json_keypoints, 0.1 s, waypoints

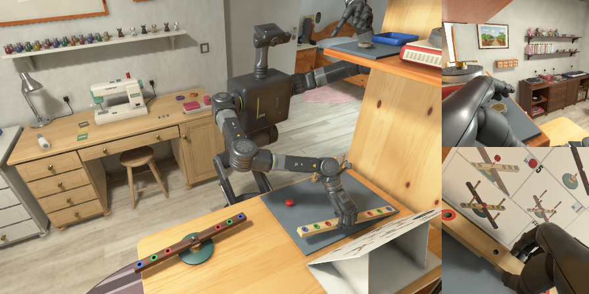R 607 -50 65, 0 0 -100, 100 -2 0, 24, tips 18 26 124, 20 66 125, 4 64 125, -13 61 122, -27 61 110. L 333 116 679, 14 -74 -65, -88 21 -43, 96, tips 15 12 123, 21 -106 124, 4 -106 125, -13 -107 122, -28 -104 102. Base. Camera 968 -710 848, -75 37 -55, 48 88 -7
{"right": {"points": [606.8, -50.7, 185.4, 585.3, -50.0, 65.3, 629.0, -51.0, 65.5], "thumb": [17.6, 26.0, 124.3], "index": [20.1, 65.8, 125.4], "middle": [4.3, 63.9, 125.4], "ring": [-12.5, 61.2, 122.0], "little": [-27.5, 60.8, 109.6]}, "left": {"points": [315.9, 205.3, 757.6, 282.2, 127.9, 654.5, 384.2, 104.0, 704.3], "thumb": [15.1, 12.0, 123.1], "index": [21.1, -105.7, 124.2], "middle": [4.0, -106.2, 125.3], "ring": [-12.5, -106.9, 121.5], "little": [-28.1, -104.4, 102.2]}, "base": [0.0, 0.0, 0.000]}

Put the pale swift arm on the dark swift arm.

{"right": {"points": [602.7, -62.6, 202.8, 587.8, -62.7, 82.9, 617.2, -63.6, 82.8], "thumb": [16.6, 56.0, 113.3], "index": [20.1, 47.7, 119.4], "middle": [4.3, 54.9, 121.6], "ring": [-11.9, 56.8, 120.4], "little": [-27.4, 61.5, 109.6]}, "left": {"points": [315.9, 204.2, 758.1, 282.7, 127.5, 654.3, 384.7, 103.6, 704.1]}, "base": [-0.2, -0.2, 0.000]}
